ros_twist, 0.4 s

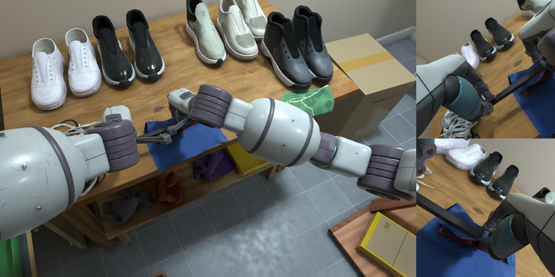R 680 54 796, 11 1 -99, 99 4 12, 0, tips 22 50 151, 30 69 153, 6 70 153. L 642 228 856, 17 4 -98, -98 7 -17, 6, tips 22 -45 153, 30 -72 154, 6 -71 155. Base. Camera 169 220 1495, 50 -25 -83, -43 -90 1

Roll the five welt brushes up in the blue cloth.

right_twist: {linear: {x: 0.014, y: -0.003, z: 0.035}, angular: {x: 0.04, y: 0.13, z: 0.10}}
right_gripper: {position: 0.000}
right_thumb: {thumb_x: 0.000, thumb_y: 0.003, thumb_z: 0.000}
right_index: {index_x: 0.000, index_y: -0.003, index_z: -0.001}
right_middle: {middle_x: 0.000, middle_y: 0.000, middle_z: 0.000}
left_twist: {linear: {x: 0.000, y: 0.000, z: 0.000}, angular: {x: 0.00, y: 0.00, z: 0.00}}
left_gripper: {position: 0.000}
left_thumb: {thumb_x: 0.000, thumb_y: 0.000, thumb_z: 0.000}
left_index: {index_x: 0.000, index_y: 0.000, index_z: 0.000}
left_middle: {middle_x: 0.000, middle_y: 0.000, middle_z: 0.000}
cmd_vel: {linear: {x: 0.000, y: 0.000}, angular: {z: 0.000}}
